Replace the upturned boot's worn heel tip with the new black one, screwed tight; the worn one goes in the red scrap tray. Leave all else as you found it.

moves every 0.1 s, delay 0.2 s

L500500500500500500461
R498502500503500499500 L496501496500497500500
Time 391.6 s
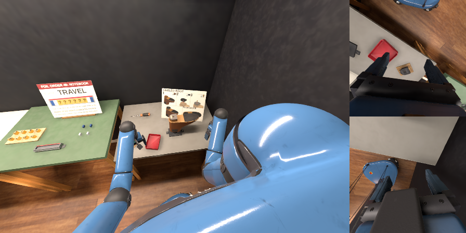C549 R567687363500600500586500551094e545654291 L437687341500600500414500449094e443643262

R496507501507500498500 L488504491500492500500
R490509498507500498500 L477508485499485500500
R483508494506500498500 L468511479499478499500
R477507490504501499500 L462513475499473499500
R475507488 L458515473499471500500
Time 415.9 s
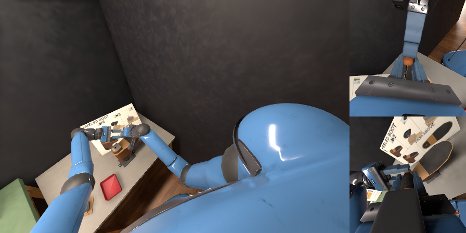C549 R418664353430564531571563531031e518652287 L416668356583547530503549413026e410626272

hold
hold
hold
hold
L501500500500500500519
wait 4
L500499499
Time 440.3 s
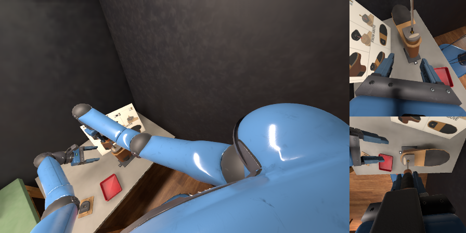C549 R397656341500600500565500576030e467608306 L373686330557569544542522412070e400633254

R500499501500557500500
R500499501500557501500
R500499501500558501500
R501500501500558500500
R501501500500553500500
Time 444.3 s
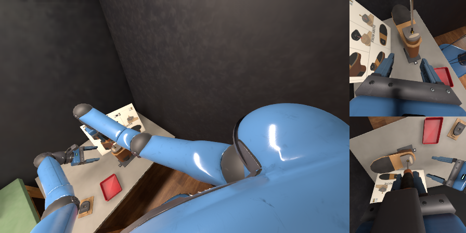C549 R397656342500600500428500430030e468609306 L373686330557569544542522412070e400633253

R501499499500553500500
R500499499500553500500
R500500499500553500500
R500500499500554500500
R500500499500554500500
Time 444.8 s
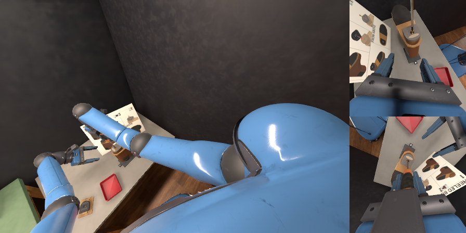C549 R397656341500600500402500521030e467609306 L373686330557569544542522412070e400633254

R500499499500553500500
R500499499500553500500
R500499499500554500500
R500499499500554500500
R499499500500553500500
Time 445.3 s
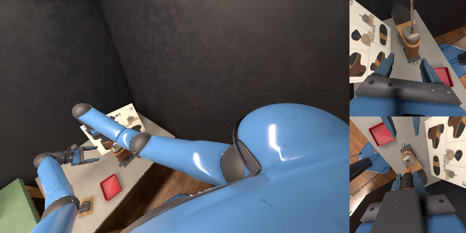C549 R397656341500600500467500595030e467608306 L373686330557569544542522412070e400633254

R499500500500553500500
R500500500500553500500
R500501500500550501500
R500504500500531501500
R500506500500507500500
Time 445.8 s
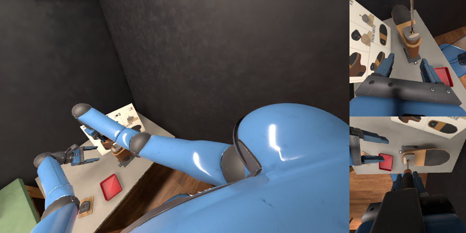C549 R397656341500600499563500578030e467608306 L373686330557569544542522412070e400633254

R500504500500479500500
R500503499500457500500
R500503499500448500500
R500503499500446500500
R501503500499445501500
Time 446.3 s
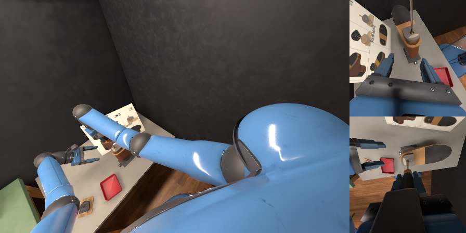C549 R396657341501600500542499591030e467608306 L373686330557569545542522412070e400633254

R501503500499445501500
R500503500499445500500
R500503500500446500500
R500503500499446500500
R500503500499445500500
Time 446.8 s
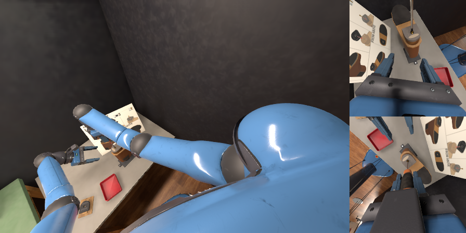C549 R397657341500600500444500583030e467609306 L373686330557569544542522412070e400633254

R501503500499445500500
R501503500499446501500
R500503500499446500500
R500503500500445500500
R500503500500445500500
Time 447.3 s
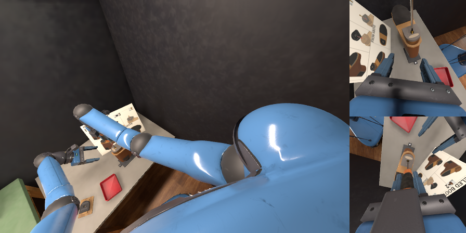C549 R397657342500600500400500496030e467609306 L373686330557569544542522412070e400633254

R500503500499449500500
R500503500499468500500
hold
hold
R501503499500499500500
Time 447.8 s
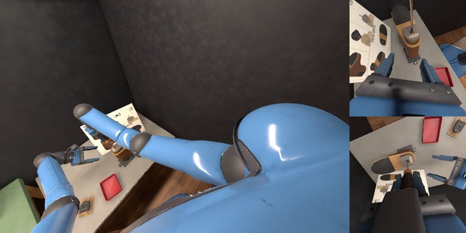C549 R397657342500600500432500426030e467608306 L373686330557569545542522412070e400633254

hold
hold
R500497500499495500500
R500489499499492500500
R500479496499495502500 L500498502498499502500
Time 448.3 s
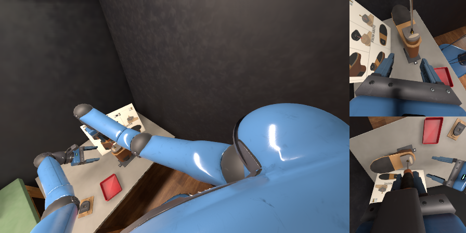C549 R397657342500600500434500425030e468609306 L373686330557569545542522412070e400633254

R500475491498500506500 L500493505496497505500
R503485483496504513500 L504485508491495508500
R509498477493505518500 L510478511486493510500
R520509475490504521500 L515476513481490512500
R530514476489503522500 L520477514478488513500
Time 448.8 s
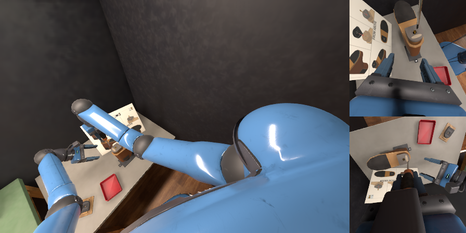C549 R398649336485599496436487424030e475620304 L374682333549578540545517412070e405635256

R542515481489502520500 L526483515477485514500
R551512486490500517500 L530492513477482516500
R548511492492499511500 L532507509480482517500
R539512497495499505500 L531520506485483516500
R524512499497500500500 L524524502490486512500
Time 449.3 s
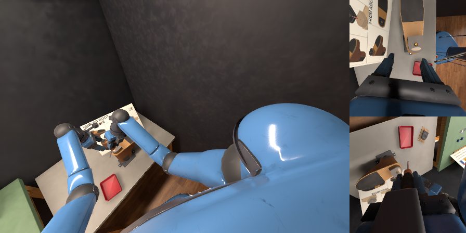C549 R418655326451585480445452432030e504645296 L387674340517598512567498426070e418634267

R511510500499501498500 L515519500495491507500
R503507501 L506512500498496503500
R500503500500501499500 L502505500
hold
hold
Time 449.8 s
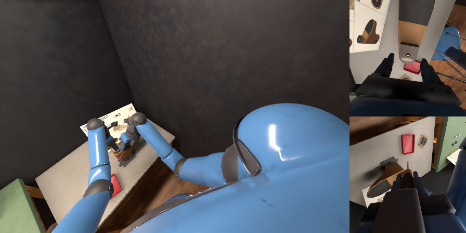C549 R427660326451584477444450434030e510648294 L397683341500600500580500439070e426636268

hold
hold
L500508500
L501517500
L501519500
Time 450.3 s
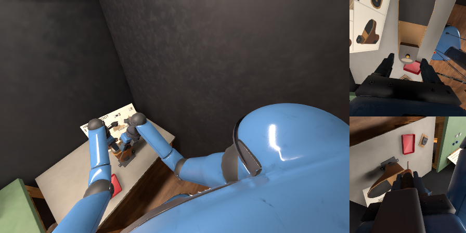C549 R427660326451584478444450434030e510648294 L397684341500600500579500439070e425636268

L501515500
L501508499
hold
L500500500
L500500500500500500460
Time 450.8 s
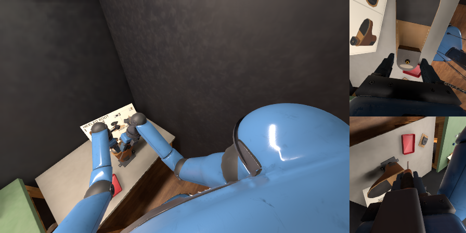C549 R427660326451584478444450434030e510648294 L397691341500600500579500439070e426637267

L500499500500500500460
L500499500500500500460
hold
L500500500500500500460
L500500499500500500460
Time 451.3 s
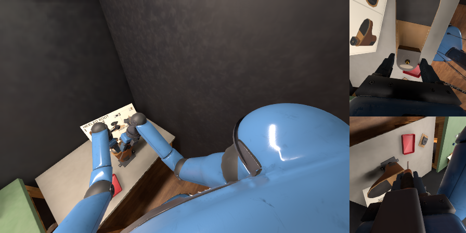C549 R427660326451584478444450434030e510648294 L397691341500600500579500439056e426637267

L500500499500500500490
L500500500500500500490
L500500500500500500490
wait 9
L500494500
L500489500
L500487500
L500489499
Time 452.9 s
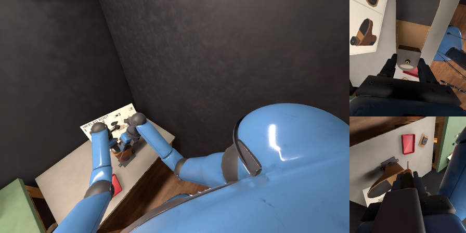C549 R427660326451584478444450434030e510648294 L397690341500600500579500439055e426637267

L500493499
hold
hold
hold
L499487500
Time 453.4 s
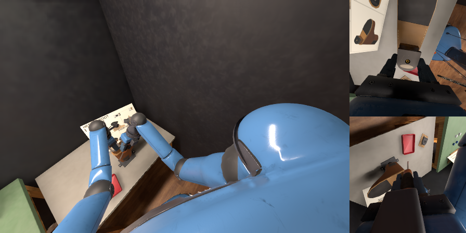C549 R427660326451584478444450434030e510648294 L397686341500600500579500439055e426637268

L496475497501500501500
L487476482503502501500
L478486465504504502500
L475504456504505502500
L476521452503505502500
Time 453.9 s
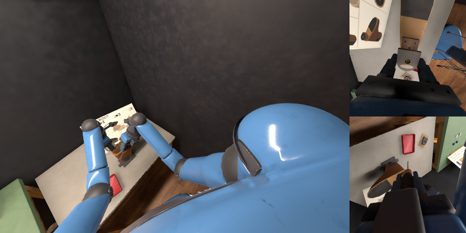C549 R427660325451584477444449434030e510648293 L391677334498600504577504437055e425640261

L480534453502505501500
L485541457500505501500
L489545461499506501500
L493547464499506501500
L497550467498505500500
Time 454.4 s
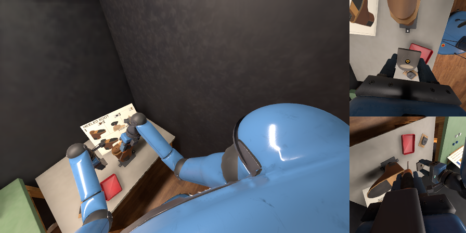C549 R427660326451584478444450434030e510648294 L381696310497600507570507429055e428651241

L501552470497505499500
L504549476497505499500
L506543482497504499500
L506532487497503499500
L505521492497502499500
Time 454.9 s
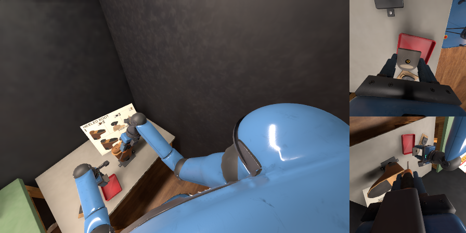C549 R427660326451584478444450434030e510648294 L382723295499600502564502423055e432653232

L503510496
L501503499500501500500
hold
hold
hold
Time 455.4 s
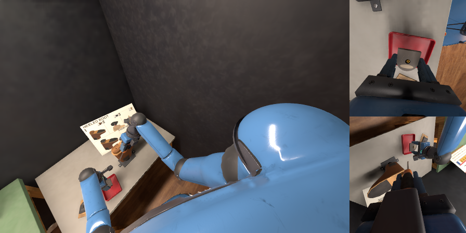C549 R427660326451584478444450434030e510648294 L383729293500600500562500421055e432654232

hold
L503507499500499500500
L506515498500498500500
L505521498
L503523499
L501520500
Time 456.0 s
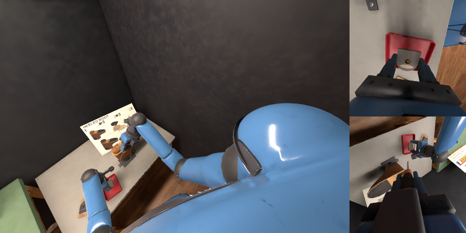C549 R427660326451584478444450434030e510648294 L385735292500600500563500422055e432653232

L500515500
L500509500
L500506500
L501505500
L500505500
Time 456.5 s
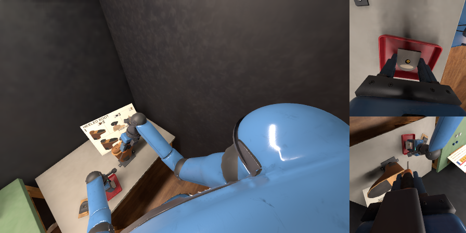C549 R427660326451584478444450434030e510648294 L385743292500600500563500422055e431653235

L500505500
L500505500
hold
hold
L501500499500500500510
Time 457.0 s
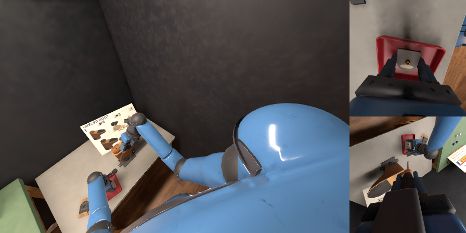C549 R427660326451584478444450434030e510648294 L385745293500600500563500422055e430652236

L501499499500500500508
hold
L500499500
L500495500
L500492499
L500494499
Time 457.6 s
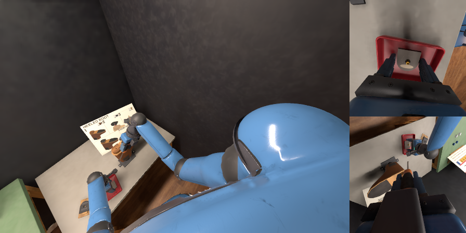C549 R427660326451584478444450434030e510648294 L385745292500600500563500422063e430652235

hold
hold
hold
hold
L500500501500500500460
L500500501500500500460
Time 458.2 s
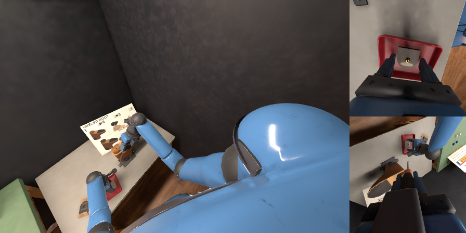C549 R427660326451584478444450434030e510648294 L385743292500600500563500422063e431653234

L500500501500500500460
hold
L500500500500500500460
L500500499500500500466
hold
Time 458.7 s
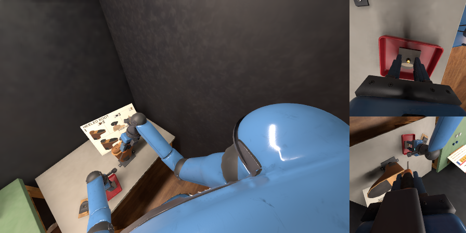C549 R427660326451584478444450434030e510648294 L385743293500600500563500422023e430653235

hold
hold
hold
L501492500
L500483500
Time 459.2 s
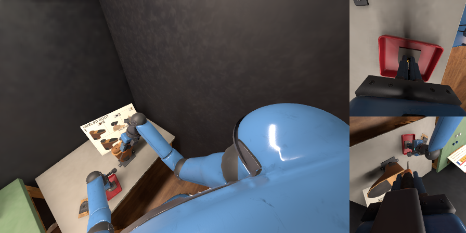C549 R427660326451584478444450434030e510648294 L385743292500600500563500422008e431653235

L499473500
L497467500499503500500
L488468495498516499500
L477473490498530498500
L473484485499538498500
